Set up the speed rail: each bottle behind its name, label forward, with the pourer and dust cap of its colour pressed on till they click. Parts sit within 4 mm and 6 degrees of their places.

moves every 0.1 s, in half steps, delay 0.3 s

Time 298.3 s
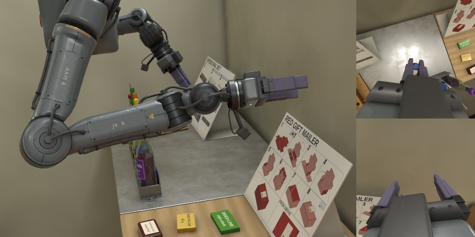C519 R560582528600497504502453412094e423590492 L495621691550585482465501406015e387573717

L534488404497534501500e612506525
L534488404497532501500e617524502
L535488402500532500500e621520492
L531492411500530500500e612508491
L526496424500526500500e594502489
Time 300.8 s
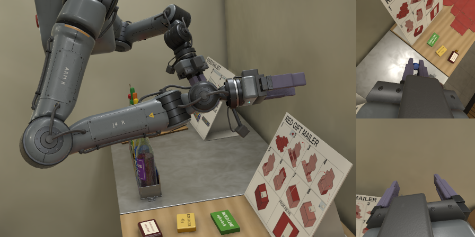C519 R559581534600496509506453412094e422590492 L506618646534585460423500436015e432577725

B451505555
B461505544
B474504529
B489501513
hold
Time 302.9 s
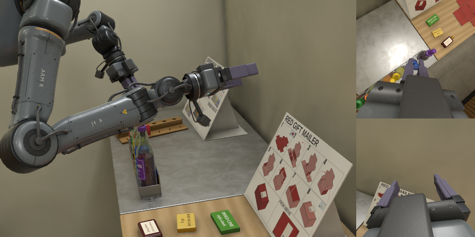C519 R535582565594497535530453417094e415590488 L454619659544584469443500418015e362575716

L498546499
L500548500
L500540500
L498526499
L496518500
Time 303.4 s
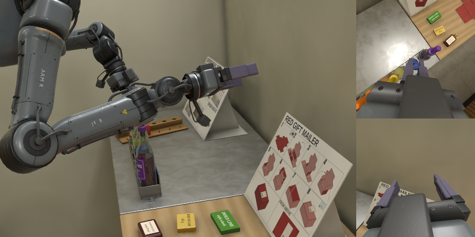C519 R535582565594497535530453417094e415590488 L454628659544584469443500418015e358578714

L496520500
L496522500
L494524500
hold
L494526500
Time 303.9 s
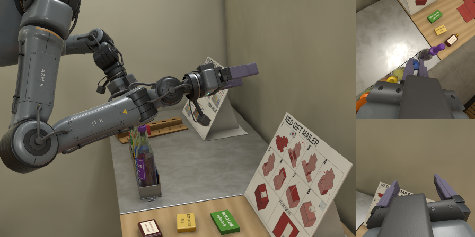C519 R535582565594497535530453417094e415590488 L454631659545584469443500418015e355579712

hold
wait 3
L498502499501500503513
L500504500503500503517
hold
hold
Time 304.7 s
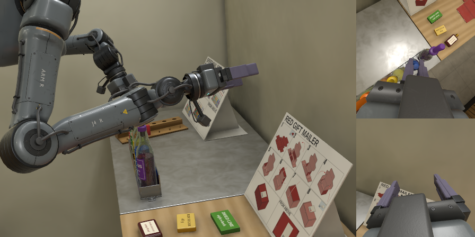C519 R535582565594497535529453417094e415590488 L454631659546583469443501418015e355579712

hold
L500498500499500502500
L499480502
L499460502
L498452510499498502500
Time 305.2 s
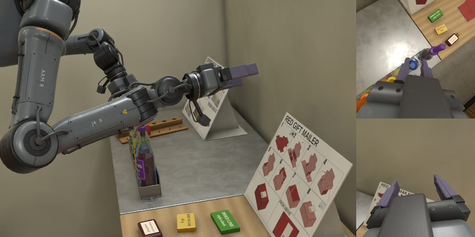C519 R535582565594497535530453417094e415590488 L454632659545584470443501418032e356579712

L500454523499494502500
L501468549500488500500
L499486577500480500500
L496496595499476502500
L496498606500474500500
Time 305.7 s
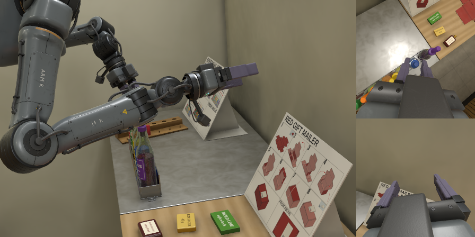C519 R535582565594497535530453417094e415590488 L454622661544585470445500417032e359575716

L497500610500472500500
L496502612500472500500
L499500611500472500500
L497500610500472500500
L497500610502472501500
